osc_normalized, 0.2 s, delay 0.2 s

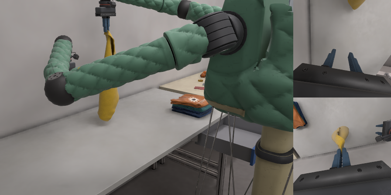R 839 40 1358, 0 0 -100, 0 100 0, 4. L 859 310 1094, 1 0 -100, -100 0 -1, 40. Base. Camera -353 1113 1473, 61 -73 -31, -77 -64 0

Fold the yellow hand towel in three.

[0.000, 0.000, 0.000, 0.000, 0.000, 0.000, 0.93, 0.000, 0.000, 0.000, 0.000, 0.000, 0.000, 0.27, 0.000, 0.000, 0.000]
